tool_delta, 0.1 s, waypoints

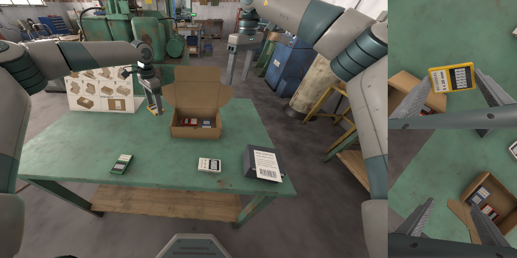R 190 234 566, 1 100 0, -87 0 -50, 79. L -199 383 560, 0 100 1, -65 -1 76, 89. Base. Head 1 43. Camera 482, 0 69 73, 100 0 0

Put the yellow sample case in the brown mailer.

R500499501500499501500 L489453485501500476494 B500501500 E503500
